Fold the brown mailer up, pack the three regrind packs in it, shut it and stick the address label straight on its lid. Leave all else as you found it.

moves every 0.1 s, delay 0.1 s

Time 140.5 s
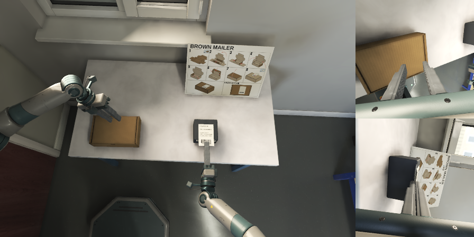C571 R536772313503513599501401513000e572703199 L427751335539590482591460498040e331693298

R499489493
R498477489
R497467487
R494468490
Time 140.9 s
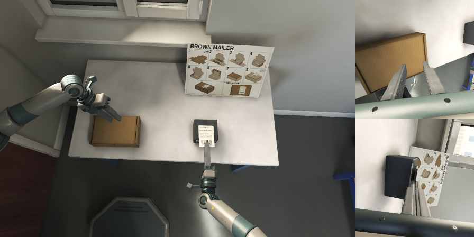C571 R536768311503514599501401514000e574701198 L427751335539590482592460498040e331693298

R491476493
R485485497
R477491500
R461494503
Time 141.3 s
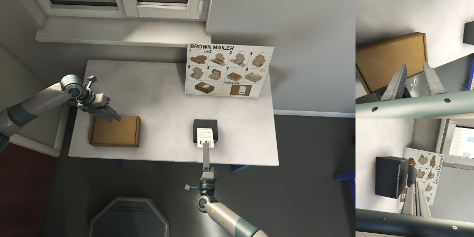C571 R534760308503514599501401514000e577694197 L427751335539590482591460498040e331693298

R446496505
R436497506e479542514
R433497507500499500500
R432497507
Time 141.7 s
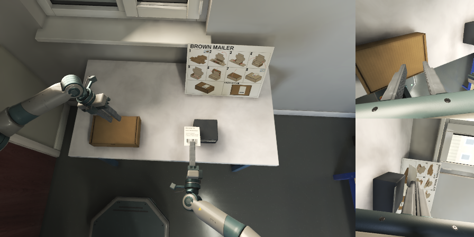C571 R515759310503514599501401514000e572704199 L427751335539590482592460498040e331693298

R432497507
R432498506
R433498507e459547521
R433497507e456545523
